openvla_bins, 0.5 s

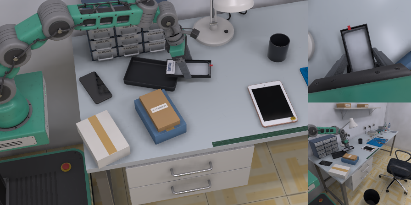R 126 -133 1911, 33 61 72, -8 78 -62, 79. Camera 1474, -5 -63 -78

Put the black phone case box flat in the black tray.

49 124 142 129 144 146 170
